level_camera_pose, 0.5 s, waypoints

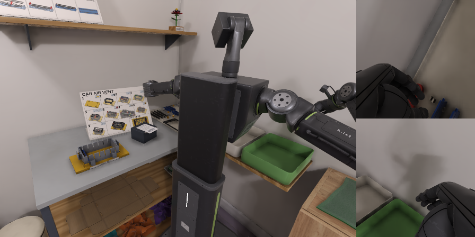R 592 292 750, -45 85 27, 54 2 84, 81, tips 13 -10 103, 18 89 104, 3 90 105, -11 90 102, -24 88 86. L 46 501 1388, -18 98 13, -91 -11 -39, 11, tips 13 -27 105, 20 -51 106, 6 -51 106, -8 -34 55, -18 -33 50. Base. Camera 578, 1 40 92, 100 -4 0
R648573437455585527554502584081t500500500i500500500m500500500r500500500l500500500 L512625597482598513409489461011t500500500i500500500m500500500r500500500l500500500 B500500500

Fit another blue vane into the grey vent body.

R648573438455585527554502584081 L494631628495597523424511436012t499500500
